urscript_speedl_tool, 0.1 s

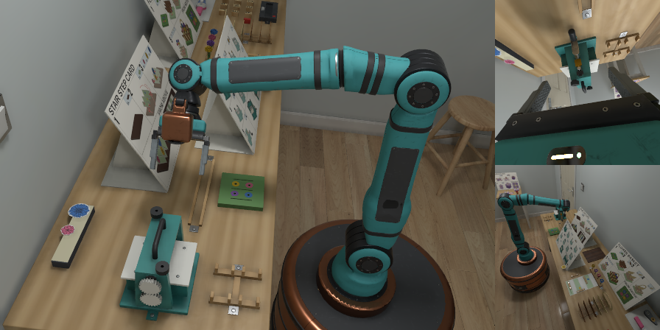R -105 797 873, -6 72 -69, 100 0 -8, 110. Camera 1783, 6 66 75, 100 -9 0

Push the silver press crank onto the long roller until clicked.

speedl(in_tool([0.000, 0.000, 0.000, 0.00, 0.00, 0.00]), a=5)
rq_move(0)
